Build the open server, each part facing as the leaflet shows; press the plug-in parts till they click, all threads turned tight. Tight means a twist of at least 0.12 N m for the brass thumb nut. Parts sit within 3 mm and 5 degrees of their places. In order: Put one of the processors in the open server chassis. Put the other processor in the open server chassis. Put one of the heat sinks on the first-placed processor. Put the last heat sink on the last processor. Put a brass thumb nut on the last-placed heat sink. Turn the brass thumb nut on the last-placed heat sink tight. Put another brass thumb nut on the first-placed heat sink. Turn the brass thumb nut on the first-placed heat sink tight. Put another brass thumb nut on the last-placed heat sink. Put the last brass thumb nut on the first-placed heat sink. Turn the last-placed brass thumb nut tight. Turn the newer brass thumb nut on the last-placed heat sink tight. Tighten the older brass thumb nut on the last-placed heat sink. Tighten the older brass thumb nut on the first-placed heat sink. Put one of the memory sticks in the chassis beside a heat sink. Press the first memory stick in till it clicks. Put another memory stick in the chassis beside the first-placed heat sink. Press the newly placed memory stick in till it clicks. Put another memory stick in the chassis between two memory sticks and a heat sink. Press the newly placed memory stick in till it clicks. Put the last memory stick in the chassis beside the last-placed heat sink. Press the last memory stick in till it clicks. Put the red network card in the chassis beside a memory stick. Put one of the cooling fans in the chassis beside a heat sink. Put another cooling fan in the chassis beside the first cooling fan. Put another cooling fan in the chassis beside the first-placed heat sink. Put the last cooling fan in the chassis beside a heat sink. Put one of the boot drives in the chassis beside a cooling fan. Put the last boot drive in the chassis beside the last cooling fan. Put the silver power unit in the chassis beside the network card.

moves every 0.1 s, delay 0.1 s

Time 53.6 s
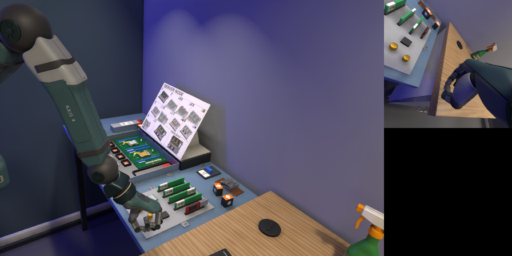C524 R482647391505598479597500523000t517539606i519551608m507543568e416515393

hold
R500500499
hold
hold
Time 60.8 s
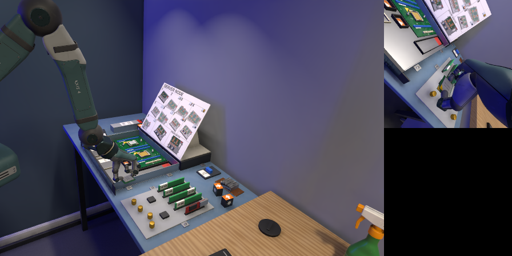C524 R452647459514598486572500569019t517523607i517569608m507544563e405510433

R499500501 B527502577
B527502579
B528502580
B528502580
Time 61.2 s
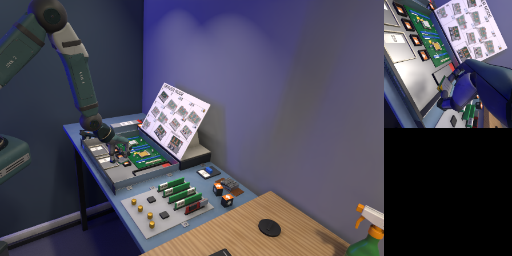C524 R436647492517598489554500584019t517523607i517569608m507545563e397510455

B527502578
B526502575
B524502569
B522502561
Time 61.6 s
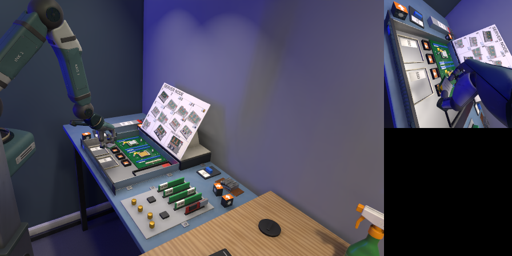C524 R414647519519598493534500594019t517523607i517569608m507545563e384510475

B519502551
B515501541
R501500500 B511501529
R501499499500500500500 B507501519
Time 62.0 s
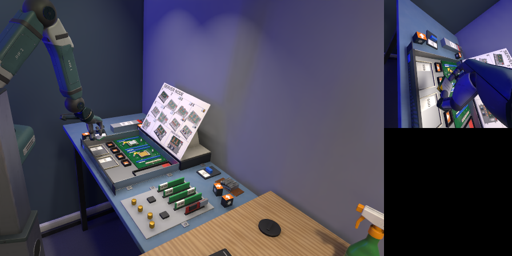C524 R399647533520598496522500598019t517523607i517569608m507545563e375510485

hold
B505501495
B514501481
R500501501 B525500467
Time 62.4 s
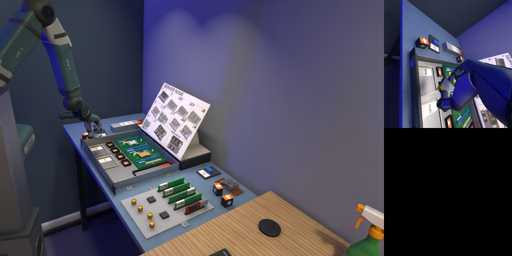C524 R399646535520598496522500598019t517523607i517569608m507545563e374510488

R501502503 B535499453
B544498442
B551498434
R500500500 B556497428
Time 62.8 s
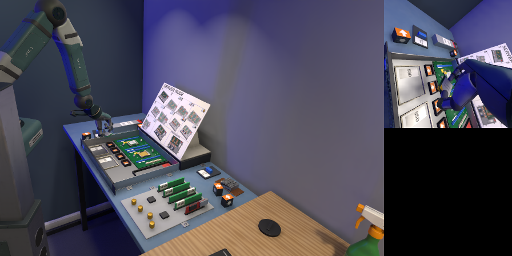C524 R413647544519598493537500593019t517523607i517569608m507545563e381510501

B560496422
R501500500 B562495419
B562495420
B560495423
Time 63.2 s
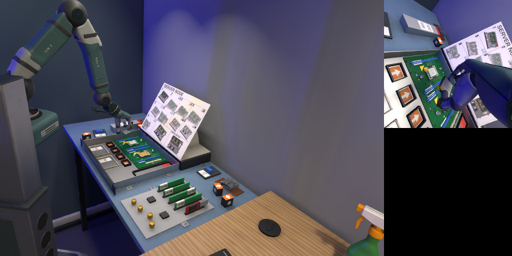C524 R435647553517598488557500582019t517523607i517569608m507545563e394510518

B556496429
Rt499506498i501493497 B551496437
B545497445
B536498456
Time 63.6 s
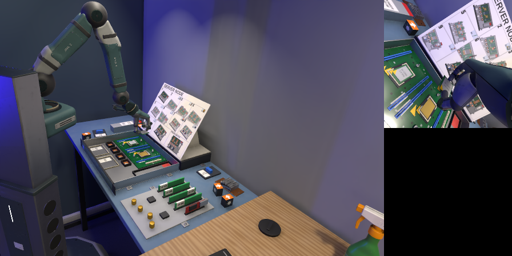C524 R456647557514598485572500569019t517523607i517569608m507545563e409510530

B527498468
R499499499 B516499480
B506499493
R499499500
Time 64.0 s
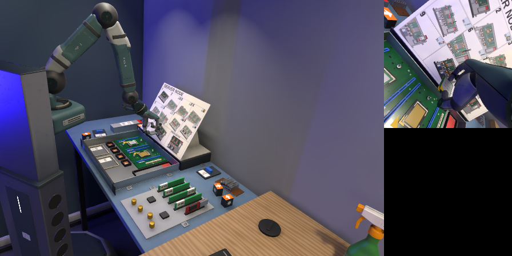C524 R463647557513598484577500564019t517523607i517569608m507545563e414510534

hold
hold
hold
hold
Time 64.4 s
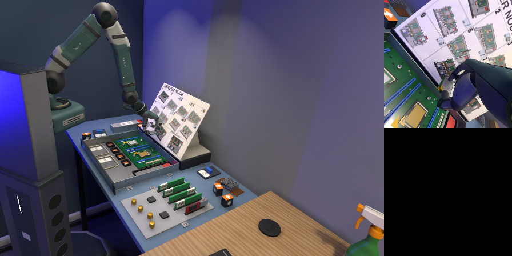C524 R463647557513598484577500564019t517523607i517569608m507544563e414510534

R499498498 B500500500
R496493491498501502500
R492489483497502504500
R488499472495503507500
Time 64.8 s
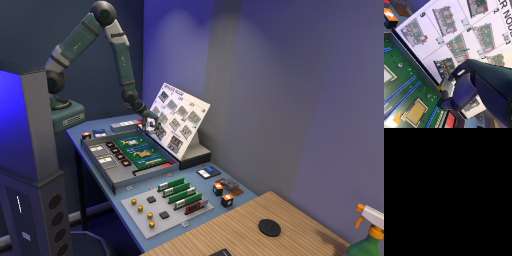C524 R461644554510598482577503563019t517523607i517569608m507545563e411507531

R486515466494504509500
R491533473496504507500
R495545484497502504500
R497545492
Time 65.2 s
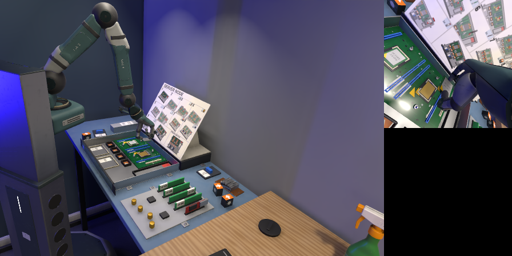C524 R455657543500597476579515559019t517523607i517569608m507545563e420514530

R498537496
R498521498
hold
hold
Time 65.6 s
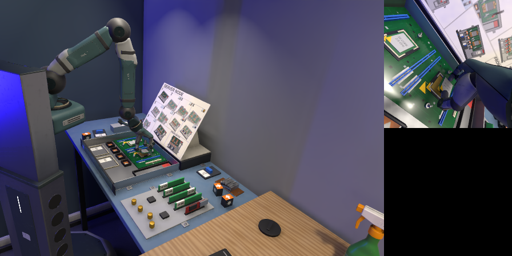C524 R455667542499597476579515559019t517523607i517569608m507545563e428523532

R500499500
hold
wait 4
R498500503501502501500
R497501505502503502500
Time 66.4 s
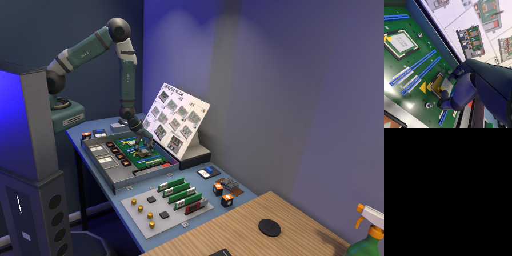C524 R455667542499597476579515559019t517523607i517569608m507545563e428523532

hold
R499502501501501501500
R500504501
R500505501
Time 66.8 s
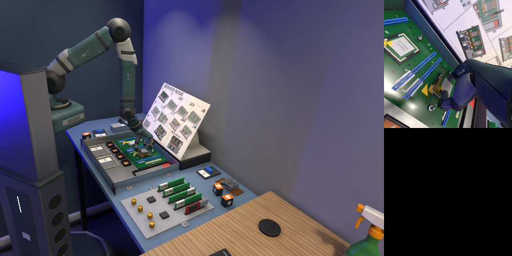C524 R454668543496597478581516557019t517523607i517569608m507545563e428524533

R500504500
hold
R500500500500500500500
hold
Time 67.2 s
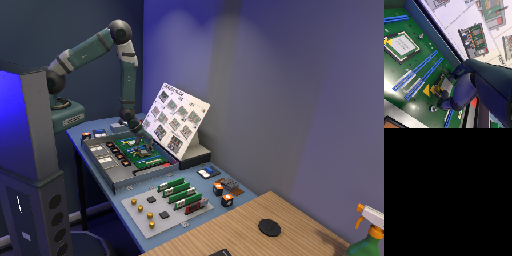C524 R454669543497597478581516557019t517523607i517569608m507545563e429525533

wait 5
R500502499
R500503499500499499500
R500503500
R500502501
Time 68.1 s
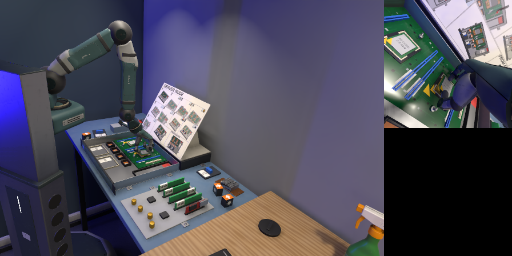C524 R454670543498597477581515557019t517523607i517569608m507545563e429526534

hold
hold
Rt500504499i501495498
Rt500501499i500498499
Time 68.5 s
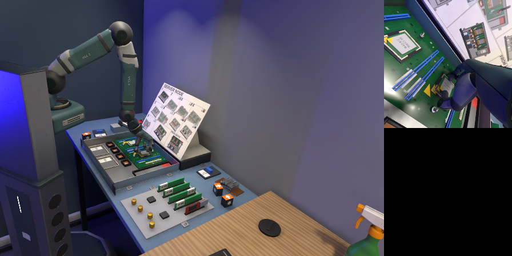C524 R454670543498597478581515557019t517523607i517569608m507545563e430526534

Rt500499500i500501500
Rt500496500i500503500
Ri500503500
Rt500498500i500503500m500499502
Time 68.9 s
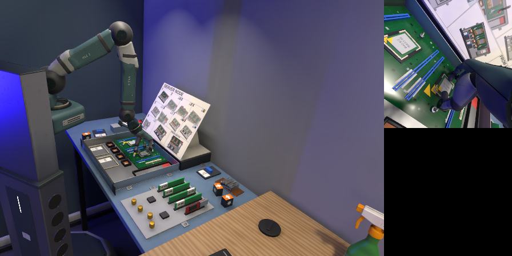C524 R454670543498597478581515557023t517520607i517571608m507545563e430526534

R501499500
R501490500t500501500i499503500m500500502
R501481500
R500485500m500500503
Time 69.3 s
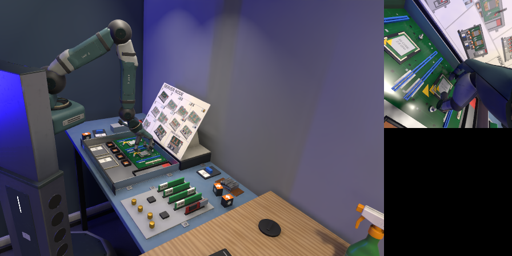C524 R454665543498597478581515557024t517520607i516574608m507544566e427522533

Ri500499500m500499505
Rm500500506
Rm500500505
Rm500500504
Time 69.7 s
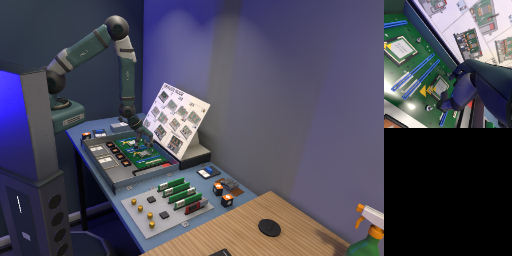C524 R454665543498597478581515557023t517521607i516573608m507543572e426521533

hold
hold
R500489500
R500476500
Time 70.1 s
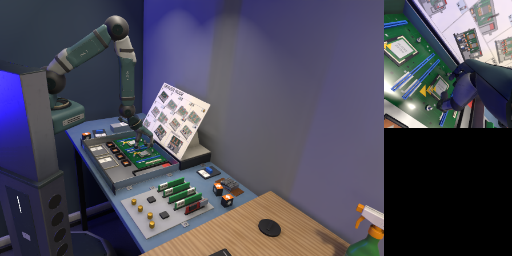C524 R454663543498597478581515557022t517521607i516573608m507543574e425519532

R499466500
R500460500
R500457500
R500458499
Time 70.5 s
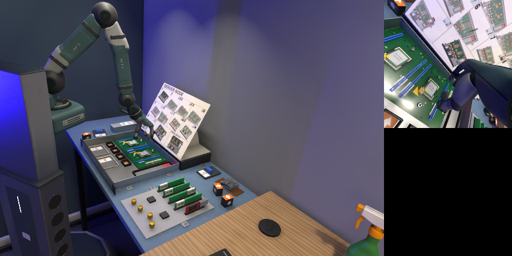C524 R454644543498597478581515557022t517521607i516573608m507543574e411506527

R500464499
R500472500
R500485500
R501495500
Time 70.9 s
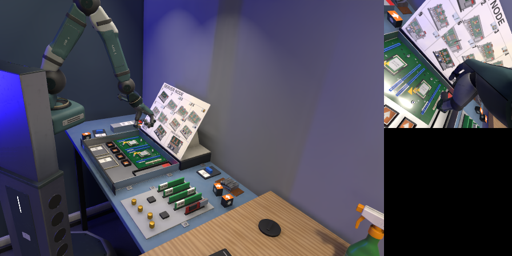C524 R454635543498597478581515557022t517521607i516573608m507543574e400498523

hold
hold
hold
Rt500498503i500504505m499500504
Rt501490513i501514515m498505523
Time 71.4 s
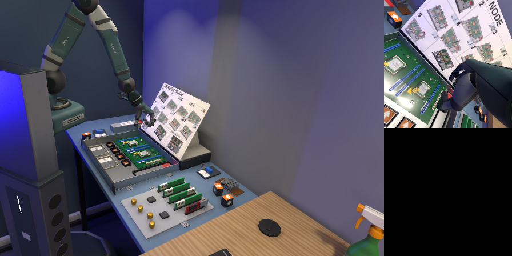C524 R454635543498597478581515557025t517519609i516576612m506543577e400498523

Rt501479517i503524516m498529544
Rt500472511i507523509m501552542
Rt500479504i505514502m502552525
Rt498490499i504507499m501535506
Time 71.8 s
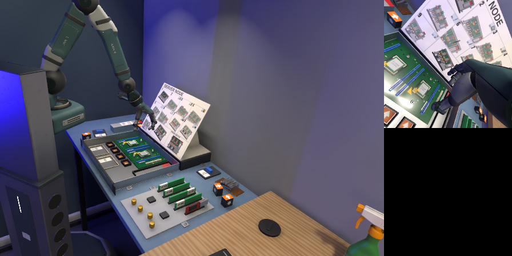C524 R454635543498597478581515557089t517492624i522603625m506589625e400498523

Rt498496499m500517500
hold
Rm500503500
B501500497
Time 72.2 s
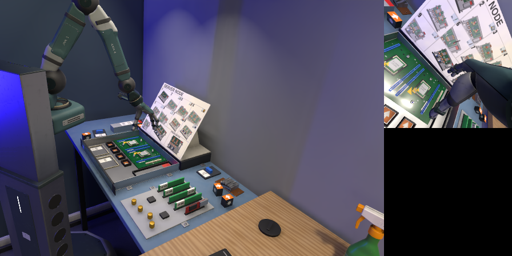C524 R454635543498597478581515557096t515488623i524606624m506606625e400498523

B503500489
B507500477
R500500500 B510500464
B514499453
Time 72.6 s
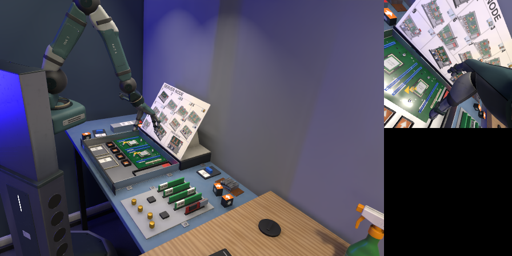C524 R459635538496597478585515551096t515488623i524606624m506606625e402498523

B517499444
B519499437
R501500500 B520499430
B522498425
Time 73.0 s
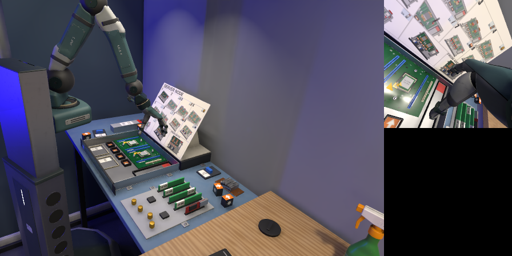C524 R469634525492597479593515533096t515488623i524606624m506606625e410498521

B523498422
B523498423
B522498425
B521498428
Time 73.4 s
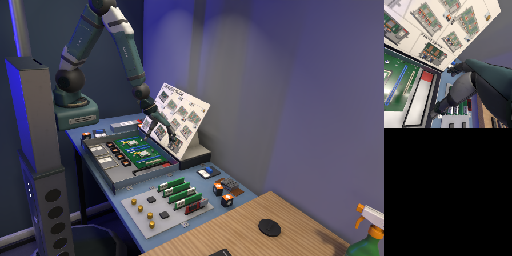C524 R477635509487597481598515513096t515488623i524606624m506606625e419498517

B520499433
B518499441
B515499448
B512499458
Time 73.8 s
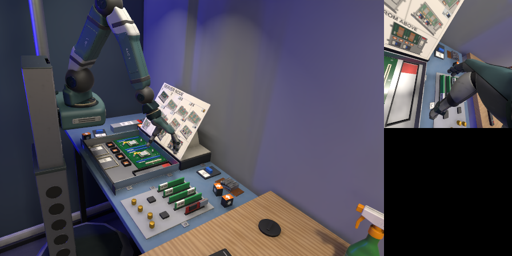C524 R481635494484597484599515495096t515488623i524606624m506606625e426498512

B509499470
B505500482
hold
R499500501
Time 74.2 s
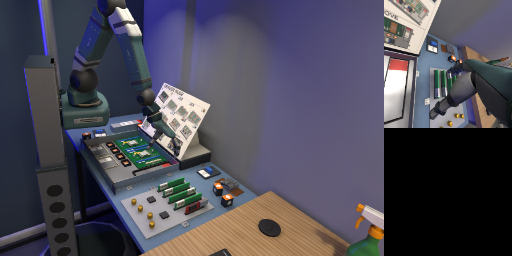C524 R482635489483597485598515489096t515488623i524606624m506606625e427498510

hold
hold
R515505500502504497500t500502501i500497501m500497500
R530511500505509494500t500512501i500484501m500488500
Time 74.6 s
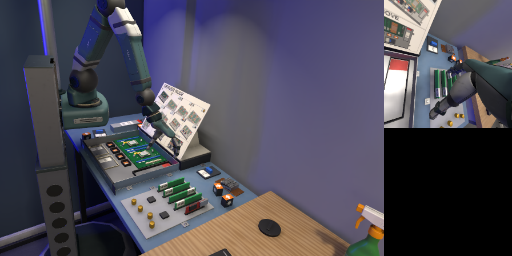C524 R484635489485598486598514487096t515488623i524605624m506606625e429499510

R541515500507513493500m500488500
R546517501509514492500t500512501i500489500m500488500
R548517501509514491500i500497500m500495500
R548517501509514490500t500504499m500495500
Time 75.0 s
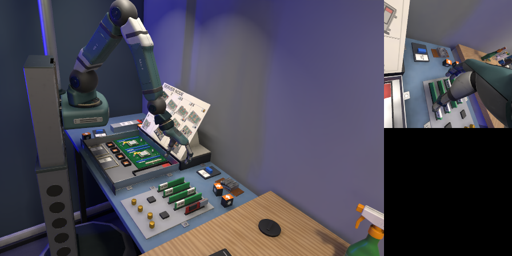C524 R503642489494600500595505469072t515503626i524589625m506591625e443508507

R547517501510515490500t500500498m500499500
R547517501510514491500t500497500i500498500m500496500
R547517501510514491500t500501500i500500501m500499500
R546517501511514490500t500503500i500499500m500498500
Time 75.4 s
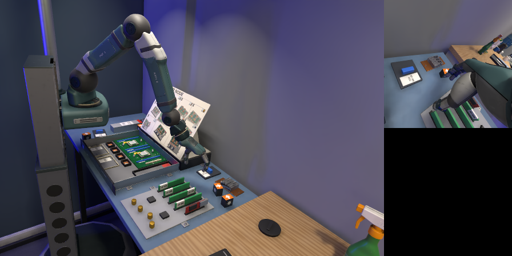C524 R523650489509599514587499450071t515502625i524588626m506588625e454520505

R546517501511514490500t500508500i500497500m500498500
R545517501511513490500t500510500i500495500m500496500
R545517501511513491500t500499500i500502500m500501500
R544517500512513491500
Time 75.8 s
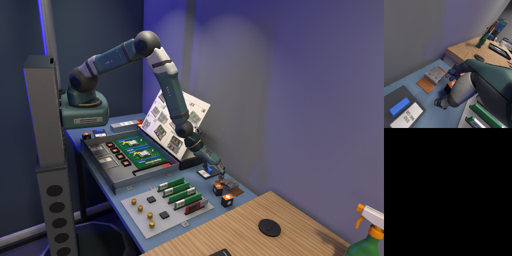C524 R544657490526593527575498434060t515510625i524585626m506586625e464534504

R541516500511512491500m500503500
R534513500509509492500
R520507500505505495500
R507502499502502498500
